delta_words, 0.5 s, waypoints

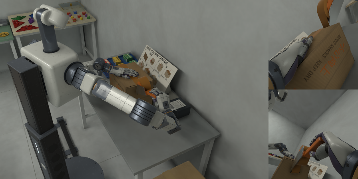R 104 852 1116, -47 13 88, 1 -99 15, 16, tips 9 26 124, 24 57 124, 9 58 125, -10 43 56, -22 42 51. L -59 989 1423, 45 89 -9, -89 46 7, 29, tips 54 -104 75, 26 -143 97, 3 -154 102, -19 -145 97, -41 -123 85. Base. Camera 1154, 0 59 80, 100 0 0

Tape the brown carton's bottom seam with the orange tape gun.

R up 30 away 7 tipaway 3 ccw 1 tipleft 1 close 15t510547479i497487494m496481487r500499500l500500500 L left 2 down 15 near 1 tipnear 1 cw 1 tipleft 4 close 15t499499500i501501501m503506507r502511511l502503504 B500500500
